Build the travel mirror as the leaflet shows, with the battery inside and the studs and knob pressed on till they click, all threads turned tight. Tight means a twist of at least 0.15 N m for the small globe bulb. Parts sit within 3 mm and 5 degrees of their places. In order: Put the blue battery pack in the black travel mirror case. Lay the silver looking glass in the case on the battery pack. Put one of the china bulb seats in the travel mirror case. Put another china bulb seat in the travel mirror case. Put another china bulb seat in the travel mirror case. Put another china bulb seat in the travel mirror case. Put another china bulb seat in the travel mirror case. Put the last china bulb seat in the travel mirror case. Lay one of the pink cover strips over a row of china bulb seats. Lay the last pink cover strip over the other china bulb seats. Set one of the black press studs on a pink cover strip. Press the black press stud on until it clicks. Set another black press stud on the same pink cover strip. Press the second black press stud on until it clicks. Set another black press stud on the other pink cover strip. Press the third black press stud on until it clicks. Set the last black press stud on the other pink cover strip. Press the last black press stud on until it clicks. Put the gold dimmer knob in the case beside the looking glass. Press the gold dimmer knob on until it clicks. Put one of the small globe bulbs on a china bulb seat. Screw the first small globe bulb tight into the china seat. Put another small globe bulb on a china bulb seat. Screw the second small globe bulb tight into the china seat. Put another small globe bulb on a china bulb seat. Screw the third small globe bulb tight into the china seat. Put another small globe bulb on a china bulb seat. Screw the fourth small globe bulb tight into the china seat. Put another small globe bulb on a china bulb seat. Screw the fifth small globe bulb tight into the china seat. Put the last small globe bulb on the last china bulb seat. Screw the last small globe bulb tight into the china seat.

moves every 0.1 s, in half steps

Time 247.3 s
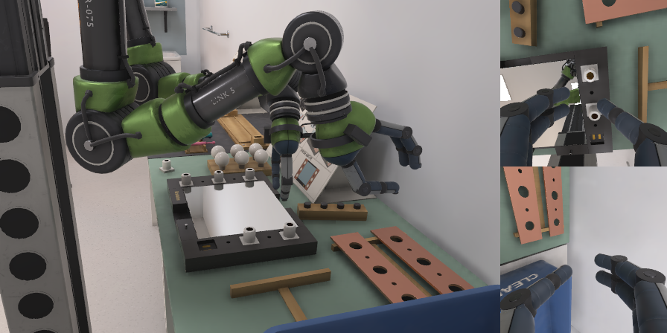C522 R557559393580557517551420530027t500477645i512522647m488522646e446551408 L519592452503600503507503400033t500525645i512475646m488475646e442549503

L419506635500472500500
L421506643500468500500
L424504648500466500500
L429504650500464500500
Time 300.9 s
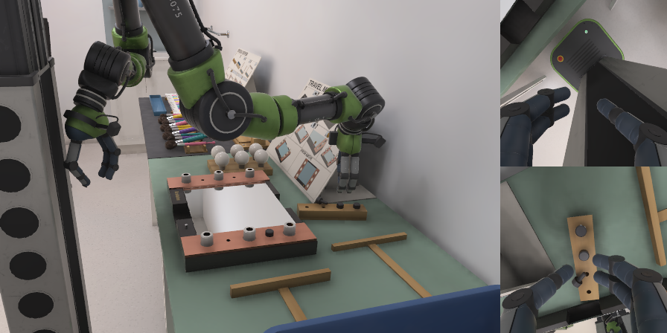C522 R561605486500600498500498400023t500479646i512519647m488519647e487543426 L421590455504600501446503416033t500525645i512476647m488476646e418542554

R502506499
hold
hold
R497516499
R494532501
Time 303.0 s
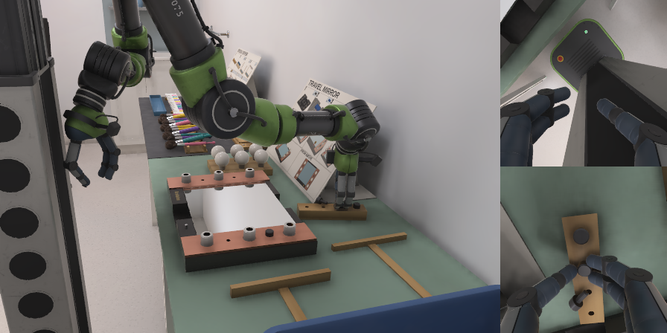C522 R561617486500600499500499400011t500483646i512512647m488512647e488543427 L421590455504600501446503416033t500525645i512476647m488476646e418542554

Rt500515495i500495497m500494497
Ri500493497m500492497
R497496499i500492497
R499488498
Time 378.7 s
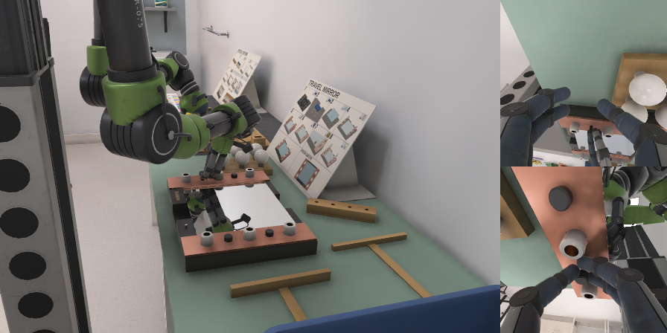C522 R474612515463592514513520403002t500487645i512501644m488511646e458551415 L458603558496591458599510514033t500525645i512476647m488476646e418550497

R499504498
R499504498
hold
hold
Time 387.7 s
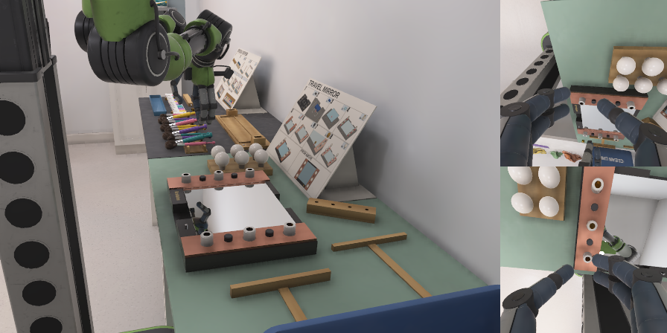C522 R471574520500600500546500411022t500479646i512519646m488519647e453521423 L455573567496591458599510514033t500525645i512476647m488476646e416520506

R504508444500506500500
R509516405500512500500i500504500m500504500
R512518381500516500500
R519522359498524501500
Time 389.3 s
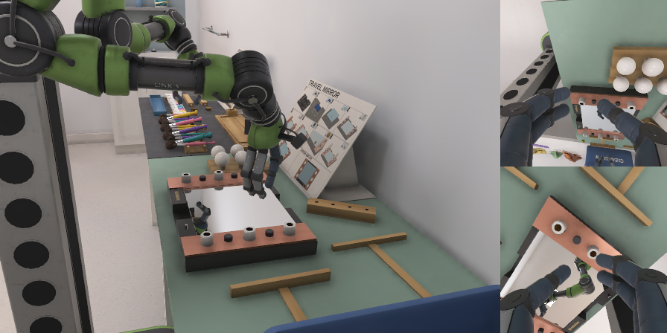C522 R512588441499600503445502417031t500475646i512523647m488523647e419516410 L455573567496591458599510514033t500525645i512476647m488476646e416520506

R620520388498548488500
R618520384498544488500
R610522379496542488500
R592526369495542491500
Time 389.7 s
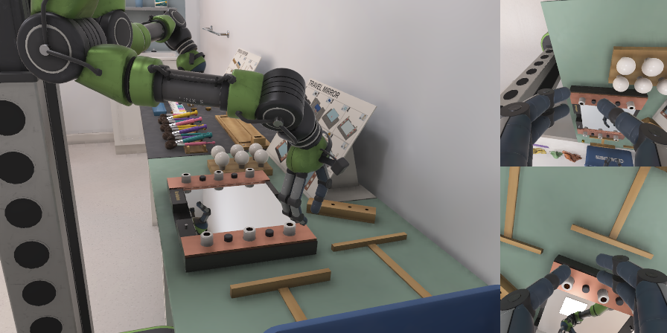C522 R532592421506600502424506435031t500475646i512523647m488523647e431520418 L455573567496591458599510514033t500525645i512476647m488476646e416520506

R563530361496542493500
R513532358496546497500
R466534362497548499500
R418532378496550502500
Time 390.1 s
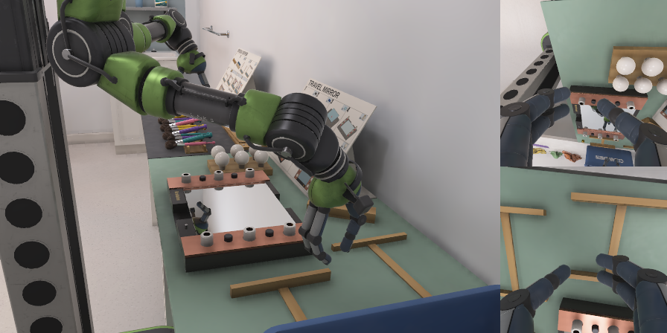C522 R537597398508600500410507457031t500475646i512523647m488523647e439521420 L455573567496591458599510514033t500525645i512476647m488476646e416520506

R389530396496550502500
R368528411497552504500
R364526422500552504500
R366526430501554506500
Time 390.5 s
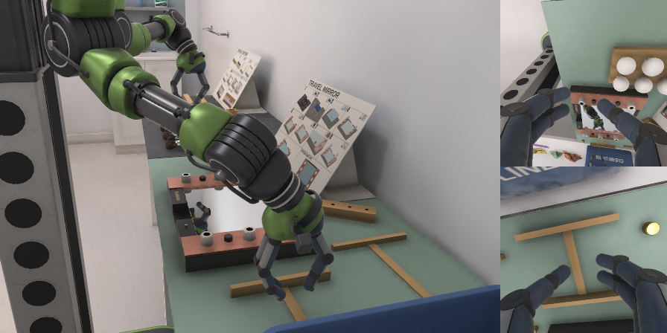C522 R517602382507600497401506485031t500475646i512523647m488523647e432519430 L455573567496591458599510514033t500525645i512476647m488476646e416520506

R379528437501552506500
R395530446501548506500
R412530453503542505500
R433532463504532507500
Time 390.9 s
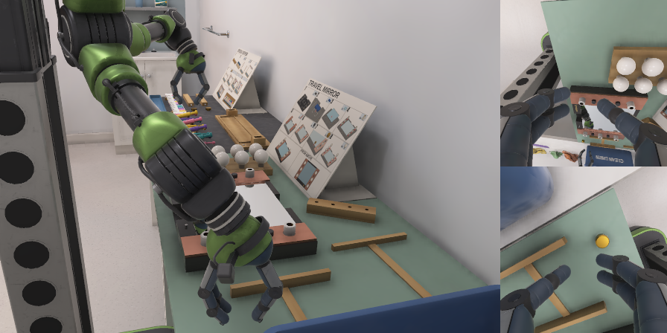C522 R498607372503600498401504514031t500475646i512523647m488523647e434517440 L455573567496591458599510514033t500525645i512476647m488476646e416520506

R452532473504524507500
R473524483503514505500
hold
hold
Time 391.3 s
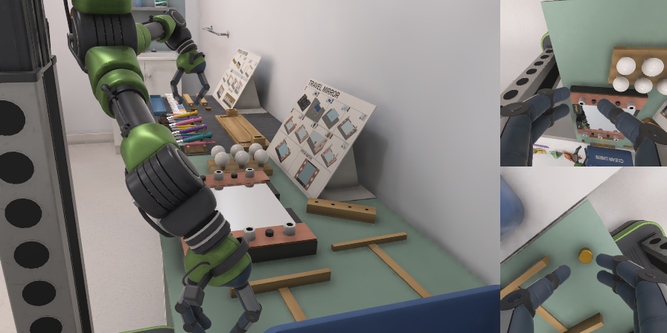C522 R492611369501600500403501525031t500475646i512523647m488523647e437517440 L455573567496591458599510514033t500525645i512476647m488476646e416520506

hold
hold
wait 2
R500502500
hold
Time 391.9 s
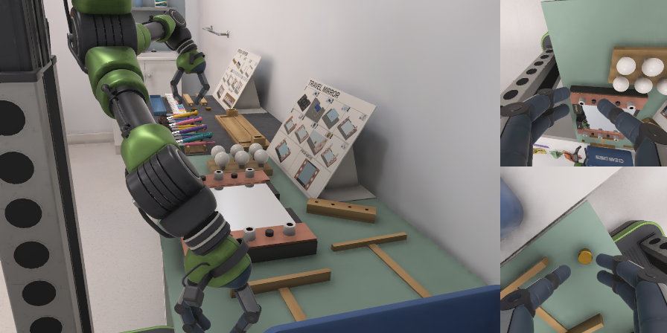C522 R492612369500600500403500525031t500475646i512523647m488523647e437517440 L455573567496591458599510514033t500525645i512476647m488476646e416520506

hold
hold
R498516501
R499532503
R499546503
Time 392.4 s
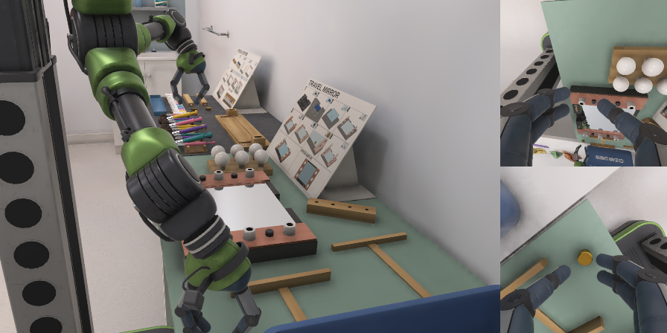C522 R492614369500600500403500525031t500475646i512523647m488523647e438518439 L455573567496591458599510514033t500525645i512476647m488476646e416520506

R498548501
R498542501
R498532501
R500520500
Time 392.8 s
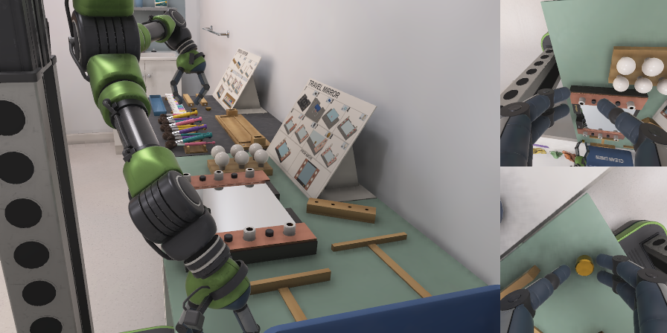C522 R492621369500600500403500525031t500475646i512523647m488523647e439519436 L455573567496591458599510514033t500525645i512476647m488476646e416520506

hold
hold
hold
Rt500505500i500496500m500496500
Rt500506500i500495500m500495500
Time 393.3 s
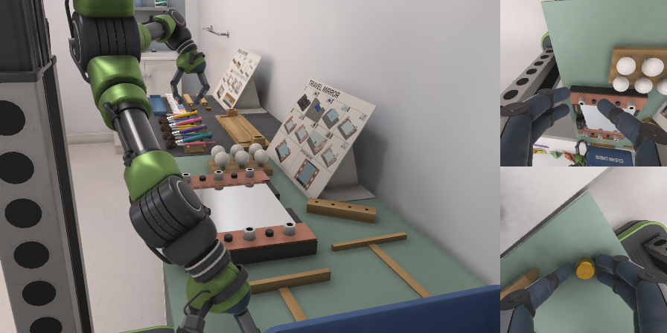C522 R492623369500600500403500525030t500476646i512523646m488523647e440519436 L455573567496591458599510514033t500525645i512476647m488476646e416520506

Rt500506500m500495500
Rt500506500i500495500m500495500
Rt500506500i500495500m500495500
Rt500506500i500495500m500495500
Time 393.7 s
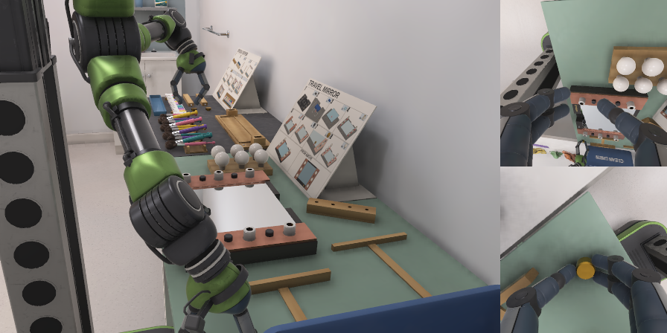C522 R492623369500600500403500525018t500483646i512518647m488517647e439519436 L455573567496591458599510514033t500525645i512476647m488476646e416520506

Rt500503498i500498499m500498499
Rt500508496i500495498m500495498
Rt500512494i500491496m500491496
Rt500513494i500490496m500490496
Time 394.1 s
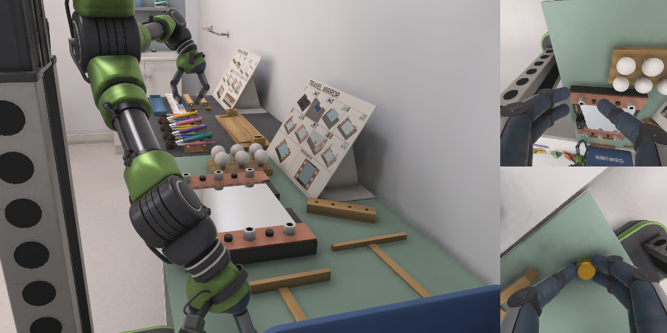C522 R492623369500600500403500525015t500485645i512517647m488517647e439519436 L455573567496591458599510514033t500525645i512476647m488476646e416520506

R500494500t500512495m500490496
R508474503
R523452509500494500500i500490497
R556438520500470500500
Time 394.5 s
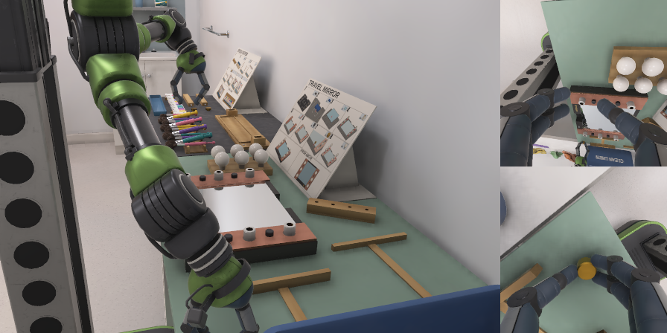C522 R494619370500600500403500524014t500486645i512517646m488516646e438518437 L455573567496591458599510514033t500525645i512476647m488476646e416520506

R586440534500444500500
R604448547502420499500
R605458558502408499500
R589464571502400499500
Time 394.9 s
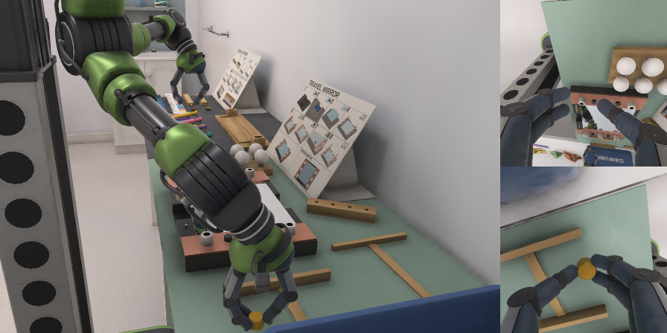C522 R507611376500600499400500492014t500486645i512517647m488516646e436519430 L455573567496591458599510514033t500525645i512476647m488476646e416520506

R566470587502398499500
R536476599504398498500
R512478604504398498500
R492484606504398500500
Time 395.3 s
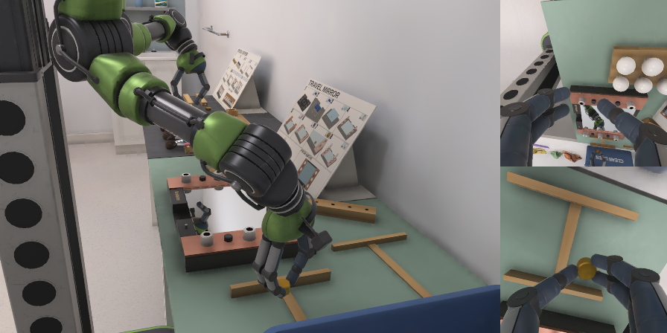C522 R518605392500600499427499432014t500486645i512517647m488516646e436520425 L455573567496591458599510514033t500525645i512476647m488476646e416520506

R480486605503398501500
R471490603503398501500
R464492604502398499500
R456492606504398500500t500511496i500489496
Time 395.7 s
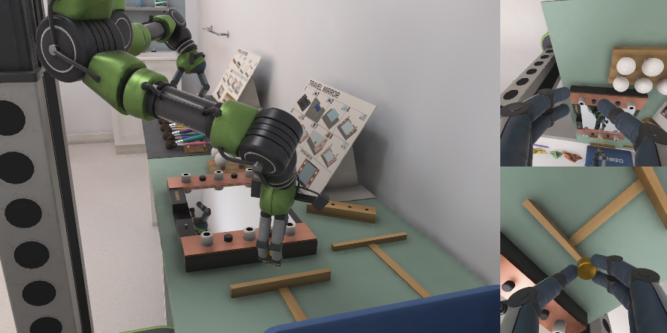C522 R514603410500600499477499403014t500486645i512517647m488516646e433520422 L455573567496591458599510514033t500525645i512476647m488476646e416520506

R451492609504398500500
R440492615503398501500
R430494620503402501500
R412494625503420501500
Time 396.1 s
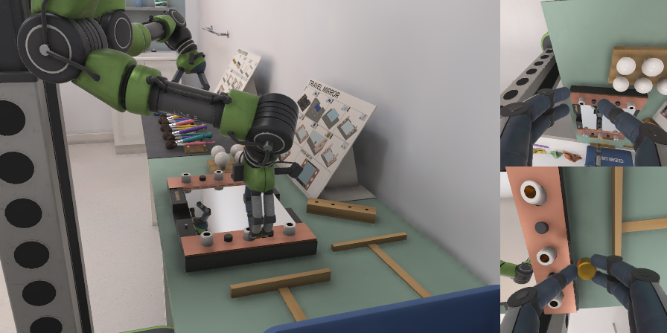C522 R504602430500600499536499407014t500485645i512517646m488516646e429519416 L455573567496591458599510514033t500525645i512476647m488476646e416520506

R396494620503444501500
R380494599503470501500
R375496572
R381500544
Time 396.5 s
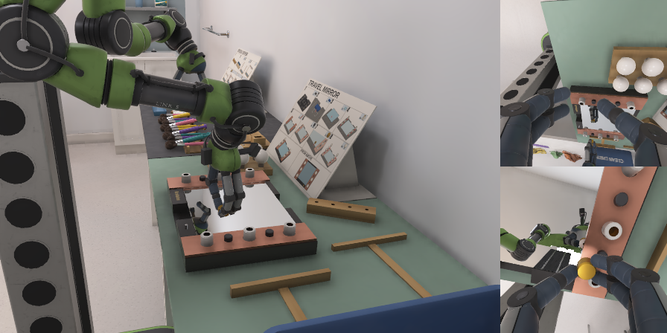C522 R486601447500600499558499418014t500485645i512517646m488516646e421516404 L455573567496591458599510514033t500525645i512476647m488476646e416520506

R392504527
R414510516
R436516511
R463514506503498501500
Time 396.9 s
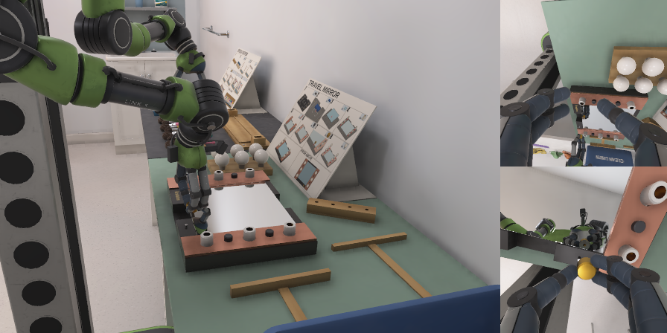C522 R471602451500600500558500418014t500485645i512517646m488516646e417512391 L455573567496591458599510514033t500525645i512476647m488476646e416520506

hold
hold
hold
hold
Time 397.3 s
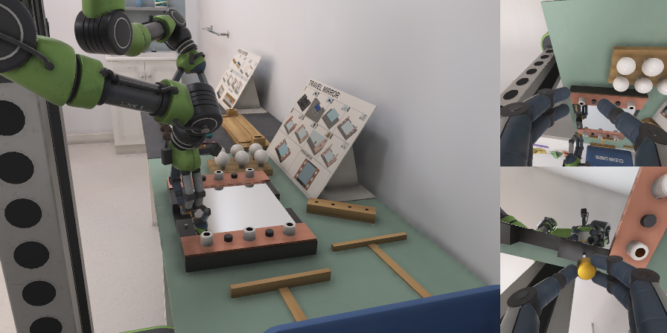C522 R468603452500600500558500419014t500485645i512517646m488516646e417511389 L455573567496591458599510514033t500525645i512476647m488476646e416520506

R498500501499500498500
R497502504495500496500
R497506504
R497508504496500497500
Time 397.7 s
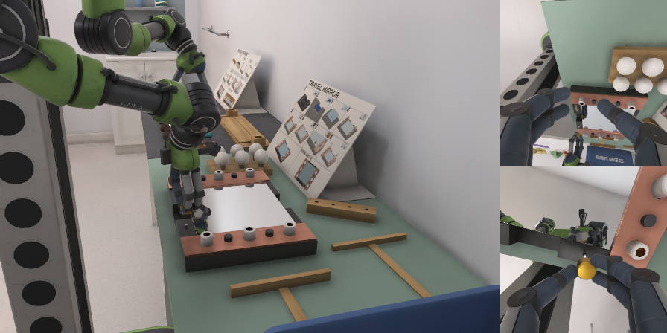C522 R468604452501600499558498419014t500485645i512517646m488516646e418511388 L455573567496591458599510514033t500525645i512476647m488476646e416520506

R498512501
R498512501
R499512498
R500512500t500510497
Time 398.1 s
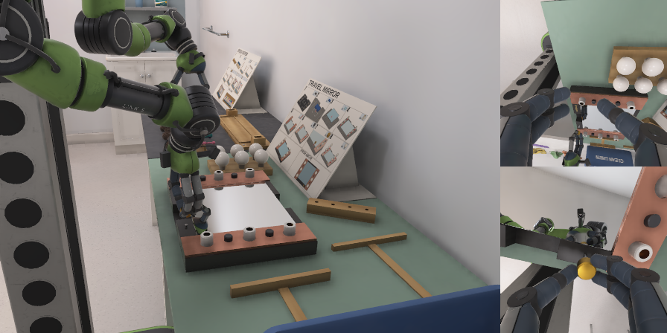C522 R468606452502600498558497419014t500485645i512517646m488516646e420512387 L455573567496591458599510514033t500525645i512476647m488476646e416520506

R500512500
R500512500
R500512500
R500512500
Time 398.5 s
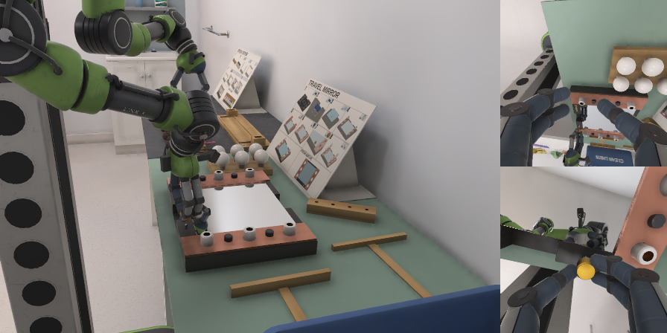C522 R468608452502600498558497419014t500485645i512516646m488516646e420512388 L455573567496591458599510514033t500525645i512476647m488476646e416520506

R500512500
R499514498
R499512498
R498512501
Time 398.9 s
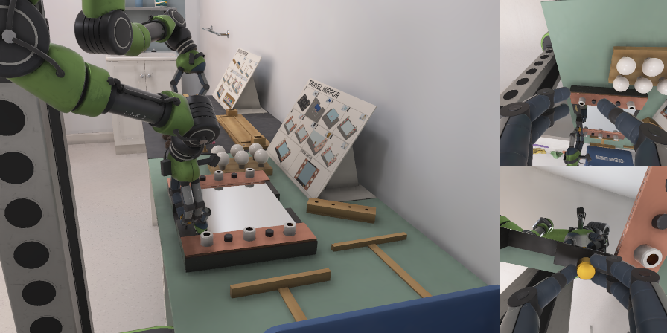C522 R468610452502600498558497419014t500485645i512516646m488516646e421513389 L455573567496591458599510514033t500525645i512476647m488476646e416520506

R498512501
R500514500
R499512498
R499514498
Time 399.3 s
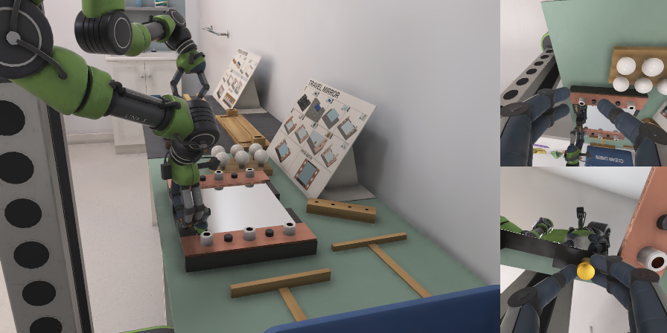C522 R468612452502600498558497419014t500485645i512516646m488516646e422513389 L455573567496591458599510514033t500525645i512476647m488476646e416520506

hold
R500506500
hold
hold
Rt500509497i500492497m500493498
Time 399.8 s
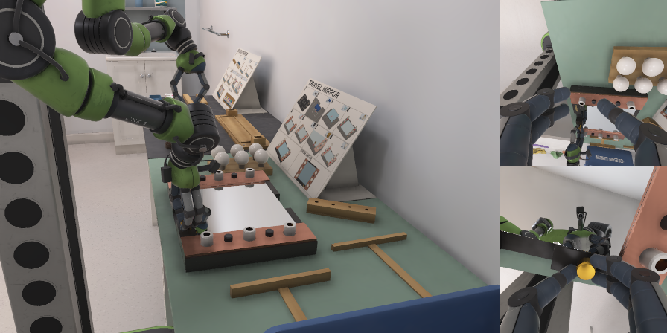C522 R468614452502600498558497419014t500485645i512516646m488516646e422513390 L455573567496591458599510514033t500525645i512476647m488476646e416520506

Rt500503499i500497499m500498499
Rt500499500i500501500m500501500
Rt500498500i500502500m500502500
Rt500497500i500503500m500503500
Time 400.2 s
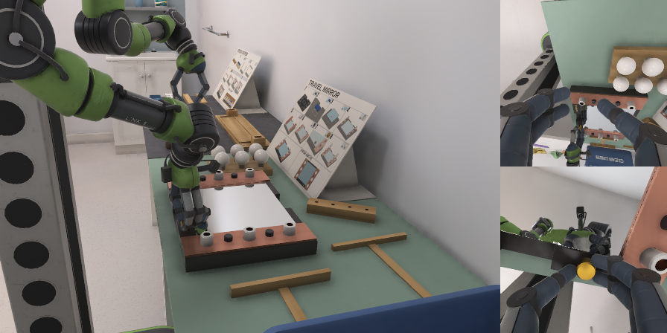C522 R468614452502600498558497419018t500483646i512518646m488518646e422513390 L455573567496591458599510514033t500525645i512476647m488476646e416520506

Rt500496500i500504500m500504500
Rt500493500i500506500m500506500
Ri500504500
Ri500502500m500502500
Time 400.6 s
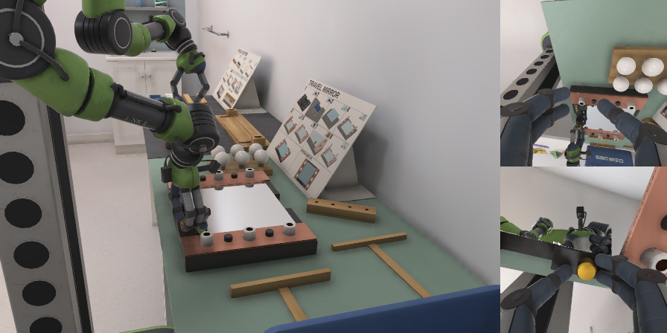C522 R468614452502600498558497419029t500477646i512523646m488523646e422513390 L455573567496591458599510514033t500525645i512476647m488476646e416520506

hold
R497498499
R497488499
R499478498
R505474493
